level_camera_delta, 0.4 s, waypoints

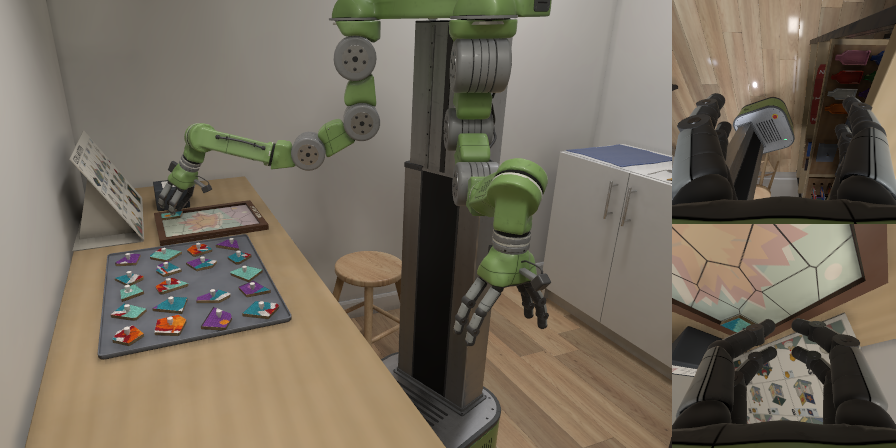R -508 523 1498, -48 86 15, -29 0 -96, 18, tips 18 -17 147, 18 17 147, -18 17 146, -18 -17 147. L 284 504 788, 0 100 0, -94 0 -33, 126, tips 18 74 147, 18 -74 147, -18 -74 147, -18 74 147. Base. Camera 601, 0 37 93, 100 1 0

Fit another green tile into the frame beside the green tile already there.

R522501407500436500499i500500500m500500500r500500500 L500500500500500500500 B500500500
